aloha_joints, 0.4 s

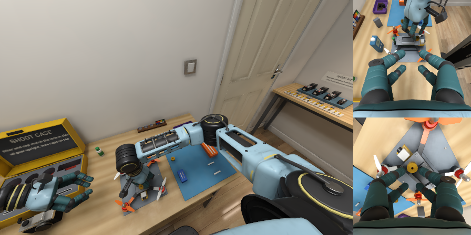R joints 71 15 -93 101 67 -88 41, 379 15 894, 5 -4 -100, 68 73 1, 25, tips 18 -21 131, 19 21 131, -19 16 130, -19 -16 130. L joints 56 81 -73 113 131 -57 9, 394 193 989, -2 -79 -62, -100 2 0, 26, tips 19 21 131, 19 -21 131, -19 -21 131, -19 21 131. Torso joints 749. Base. Camera 129 -34 1456, 67 -32 -67, -42 -91 0
[0.974, 1.409, -1.280, 1.975, 2.287, -0.989, 0.159, 0.23, 0.019, 0.021, 0.131, 0.019, -0.021, 0.131, -0.019, -0.021, 0.131, -0.019, 0.021, 0.131, 1.233, 0.257, -1.623, 1.766, 1.168, -1.539, 0.715, 0.23, 0.018, -0.021, 0.131, 0.019, 0.021, 0.131, -0.019, 0.016, 0.130, -0.019, -0.016, 0.130, 0.749, 0.000, 0.000, 0.000]

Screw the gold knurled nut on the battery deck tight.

[0.974, 1.409, -1.280, 1.974, 2.287, -0.988, 0.159, 0.23, 0.019, 0.021, 0.131, 0.019, -0.021, 0.131, -0.019, -0.022, 0.131, -0.019, 0.022, 0.131, 1.246, 0.253, -1.634, 1.765, 1.172, -1.527, 0.603, 0.13, 0.018, -0.015, 0.131, 0.019, 0.015, 0.131, -0.019, 0.014, 0.131, -0.019, -0.014, 0.131, 0.749, 0.000, 0.000, 0.000]
